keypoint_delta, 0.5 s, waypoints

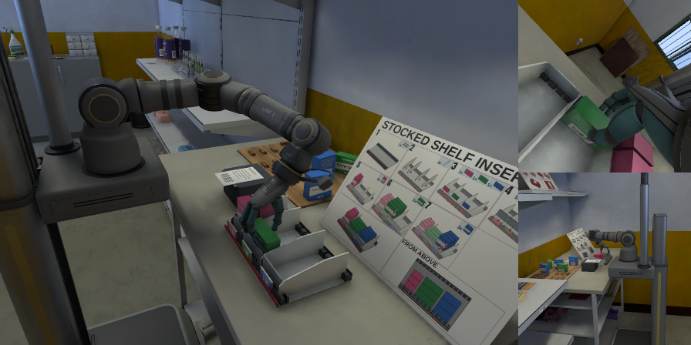R 21 425 596, 0 100 1, -91 1 -42, 37, tips 13 14 105, 18 64 105, 3 64 106. Base. Camera 495, 1 44 90, 100 -3 0

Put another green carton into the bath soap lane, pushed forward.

R541452538468503529481496483t500496500i500504500m500504500
